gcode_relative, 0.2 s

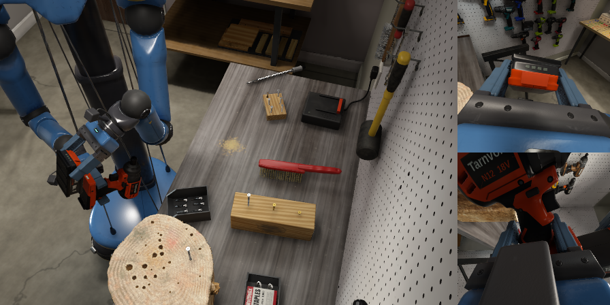R 497 -2 255, 90 44 6, -14 16 98, 59. L 492 -43 397, 41 -85 -32, -91 -41 -7, 74. Base. Camera 1146 217 1214, -58 13 -80, 24 97 -2

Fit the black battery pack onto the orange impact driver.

T1 G91 G1 X-0.3 Y0.2 Z-0.1 A0.0 B0.0 C0.0 S49.8
T2 G91 G1 X1.6 Y-1.0 Z-17.2 A0.0 B0.0 C0.0 S64.3
